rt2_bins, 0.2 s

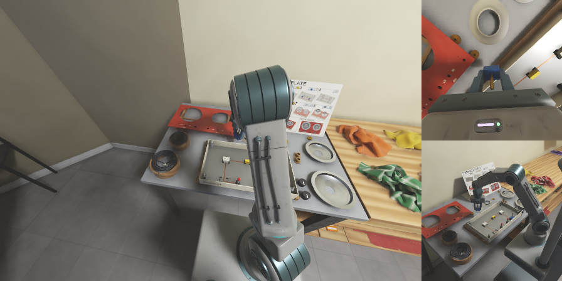R 544 107 88, 1 0 -100, -69 -72 -1, 35. Base. Camera 1 164 634, 65 11 -75, 17 -99 0

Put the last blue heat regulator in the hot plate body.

0 92 135 127 128 129 157 192 128 128 128
